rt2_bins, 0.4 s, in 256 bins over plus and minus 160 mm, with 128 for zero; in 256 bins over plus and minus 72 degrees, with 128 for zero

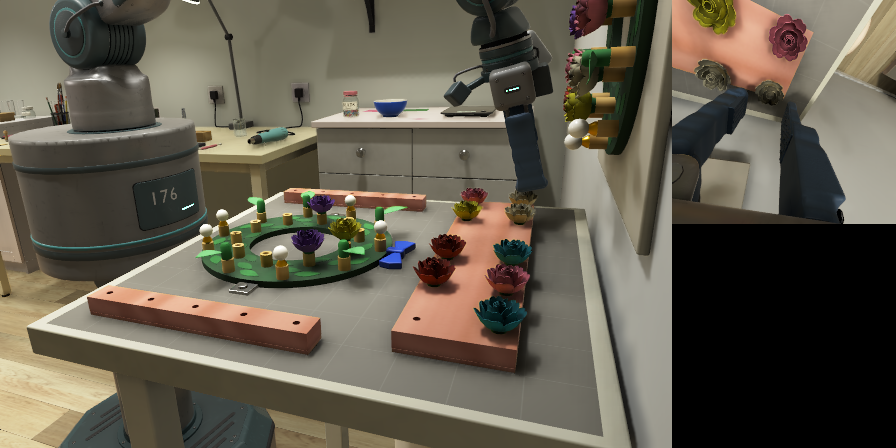R 797 93 866, 20 16 -97, -26 96 11, 45. Camera 942 -617 1024, -52 80 -31, 84 53 -5

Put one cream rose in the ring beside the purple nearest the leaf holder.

0 128 128 111 128 127 128 128
